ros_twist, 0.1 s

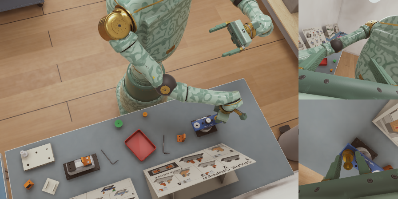R 526 -29 972, 1 0 -100, 45 -89 0, 35. L 326 65 1299, -37 -93 -7, -93 36 9, 110. Base. Camera 585 -659 2288, -25 31 -92, 69 72 5

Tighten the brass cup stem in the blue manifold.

right_twist: {linear: {x: 0.000, y: 0.000, z: 0.000}, angular: {x: 0.00, y: 0.00, z: 0.00}}
right_gripper: {position: 0.035}
left_twist: {linear: {x: 0.000, y: 0.000, z: 0.000}, angular: {x: 0.00, y: 0.00, z: 0.00}}
left_gripper: {position: 0.110}
cmd_vel: {linear: {x: 0.000, y: 0.000}, angular: {z: 0.00}}
